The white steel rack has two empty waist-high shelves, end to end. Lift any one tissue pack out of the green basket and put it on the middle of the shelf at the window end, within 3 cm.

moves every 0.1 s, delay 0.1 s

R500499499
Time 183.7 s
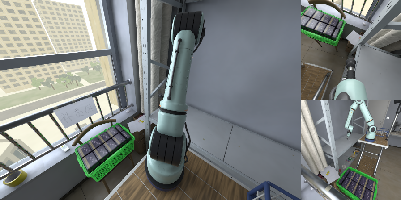C533 R520620405446573542524466591040e534496360

R497500499
R492502500501500500500
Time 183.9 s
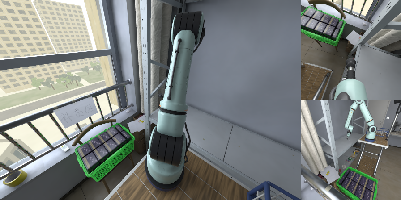C533 R520620405446574541524466591040e534496360

R482507502502500501500
R471513504502500502500
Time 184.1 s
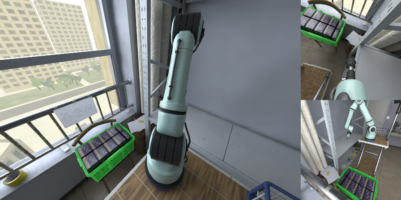C533 R518621405446573542524465591040e533496361

R463518505502499503500
R457521505501499503500
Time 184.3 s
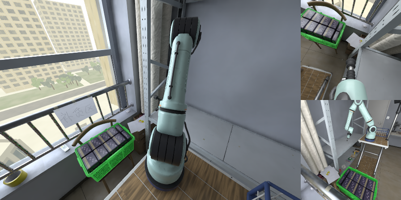C533 R510625407445572543524465590040e533499364

R453523503501499503500
R453524501500498504500
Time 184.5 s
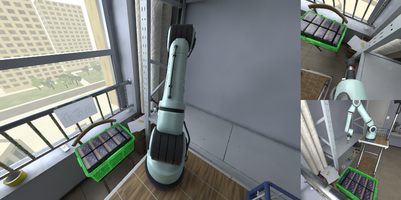C533 R500630408443570543524465590040e531503370

R455526501500498505500
R455527500499497505500
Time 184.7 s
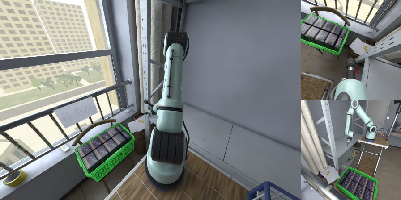C533 R490636408440568542524466591040e529509377

R455528498498497505500
R455528497498497506500
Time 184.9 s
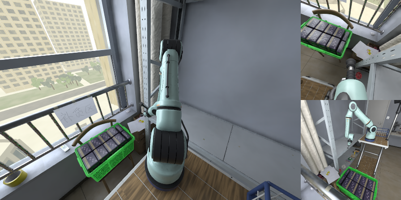C533 R477644408436566539523468592040e522520387

R457529497498497506500e483539526
R458531496497496506500e483541525
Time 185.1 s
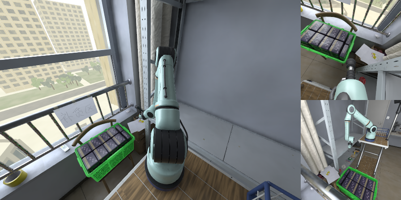C533 R470649408433564537522470593040e520524390

R459532495496496504500e479539521
R460533494495497501500e474535516
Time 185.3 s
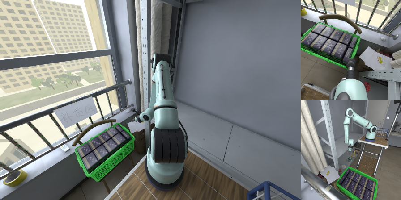C533 R461656407429562533521474594040e516533396

R461534494494497496500e468529510
R462535495493497490500e462523505
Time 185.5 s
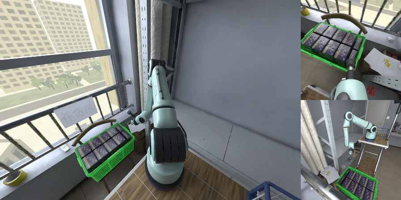C533 R452664406429564528518478596040e511541400

R462536495493498486500
R464538494494499484500
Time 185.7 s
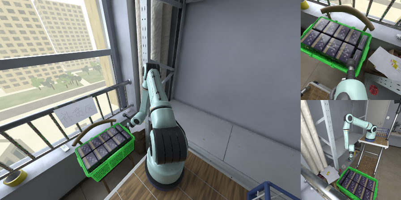C533 R443672406434572523514482597040e502547401

R467540495495500482500
R469541496496500481500
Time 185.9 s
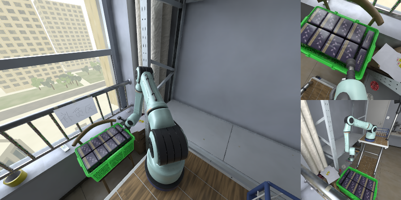C533 R435681405443580519511485598040e492551400

R473541498496500481500
R478539499497500481500
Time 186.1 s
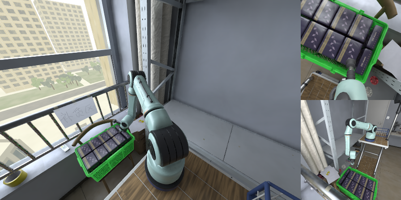C533 R429691404456588516509486599040e480557398

R484534501497500482500
R488528501497501483500
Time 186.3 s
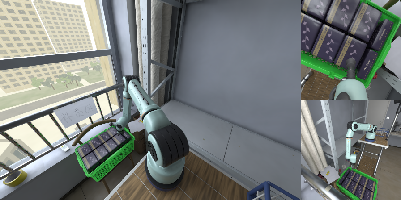C533 R424699404469594514507488599040e471563396

R494520502498501486500
R497512501499500491500
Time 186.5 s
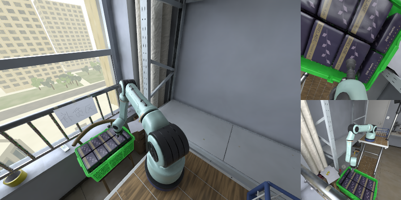C533 R422705405480597512507489599040e466569394

R499506501499500495500
hold
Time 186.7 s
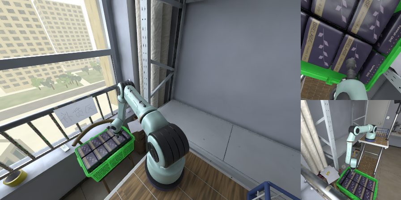C533 R422708405486598511506490599040e463572393

hold
R501499499
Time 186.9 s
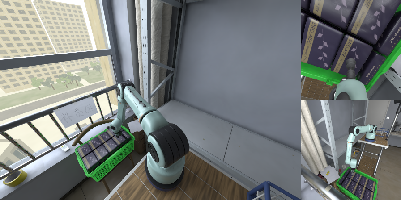C533 R422708405487599511506490599040e463573393

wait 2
R501498499
hold
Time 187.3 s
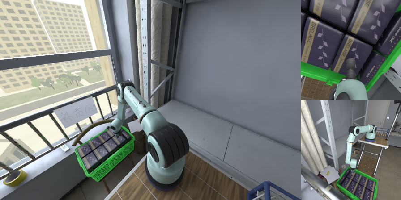C533 R422708405487599511506490599040e463573393

hold
R500499499501500500460
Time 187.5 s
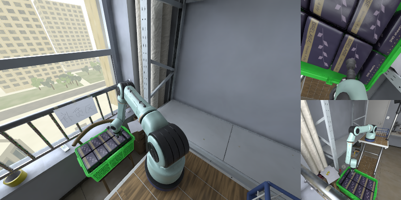C533 R422708405487599511506490599040e463573393

R500500499
R500502499500499501500
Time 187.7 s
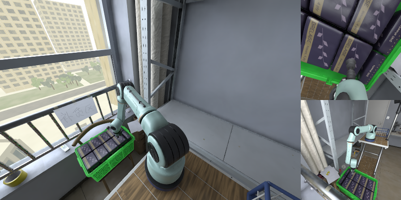C533 R422708405487599511506489599040e462573392

R501504499
R501505499
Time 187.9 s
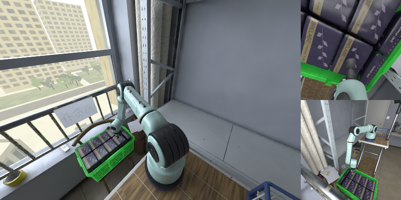C533 R422709405486598511505490599000e462574393

R500505499
R500504500
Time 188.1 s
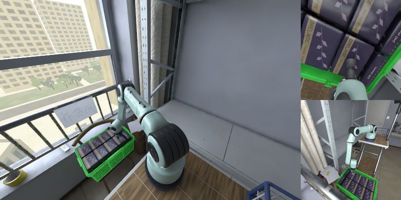C533 R422710405486598511505490599000e463575393

R500504500
R500504500
